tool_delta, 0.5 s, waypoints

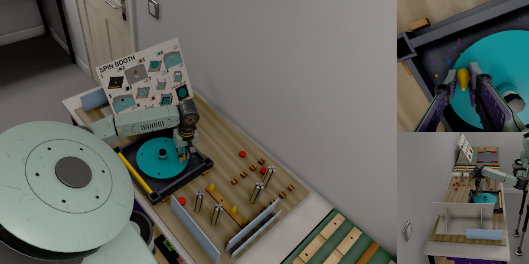R 31 963 738, 0 100 0, -94 0 -35, 18. Base. Camera 1023, 7 74 67, 100 -9 0

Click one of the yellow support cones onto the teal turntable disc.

R501499515493497500492 B500500500
